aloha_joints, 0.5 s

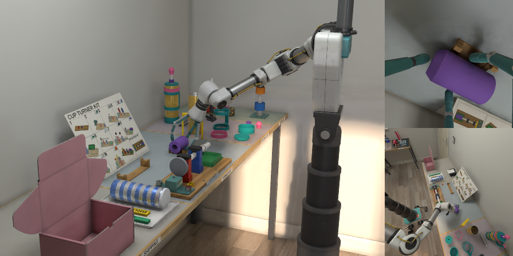R joints 54 52 -85 90 39 -51 -28, 682 -341 39, 47 -4 -88, 9 100 0, 74, tips 0 -43 199, 38 22 199, -38 22 199. Torso joints 480. Base. Camera -157 1979 869, 31 -90 -30, -95 -32 0
[0.945, 0.901, -1.478, 1.578, 0.687, -0.892, -0.490, 0.42, 0.000, -0.043, 0.199, 0.038, 0.022, 0.199, -0.038, 0.022, 0.199, 0.480, 0.000, 0.000, 0.000]

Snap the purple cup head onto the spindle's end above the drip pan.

[0.944, 0.902, -1.478, 1.578, 0.687, -0.891, -0.490, 0.32, 0.000, -0.033, 0.199, 0.031, 0.018, 0.199, -0.030, 0.017, 0.199, 0.480, 0.000, 0.000, 0.000]
